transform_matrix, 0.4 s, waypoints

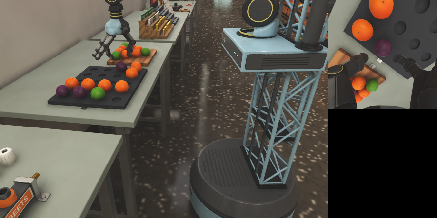R 674 -160 924, 1 0 -100, 87 49 1, 68, tips 0 -47 176, 30 125 157, 0 44 178, -30 122 159. Camera 448 1068 1318, 1 -86 -51, -100 0 -2
matrix: -0.494 0.870 0.009 0.674 0.870 0.494 -0.005 -0.160 -0.009 0.005 -1.000 0.924; gripper: 0.068; thumb: 0.000 -0.047 0.176; index: 0.030 0.125 0.157; middle: 0.000 0.044 0.178; ring: -0.030 0.122 0.159

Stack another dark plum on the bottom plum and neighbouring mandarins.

matrix: -0.501 0.865 0.005 0.673 0.865 0.501 0.003 -0.156 0.000 0.005 -1.000 0.920; ring: -0.030 0.126 0.156
